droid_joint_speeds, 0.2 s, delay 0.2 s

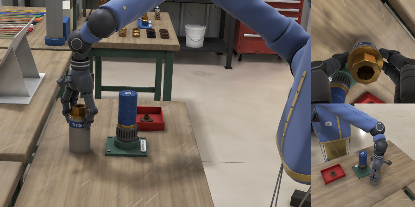R joints 128 -8 -135 74 -49 49 -141, 858 168 110, 0 0 -100, 73 -69 0, 61, tips 0 -40 176, 15 44 178, -15 44 178. Torso joints 452. Camera 491 1727 750, 7 -94 -34, -99 -9 5

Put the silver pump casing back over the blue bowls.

[0.02, 0.00, 0.00, -0.01, -0.01, 0.03, 0.01, 0.70, 0.000, 0.000, 0.000, 0.000, -0.005, -0.001, 0.000, 0.000, 0.000, 0.001]
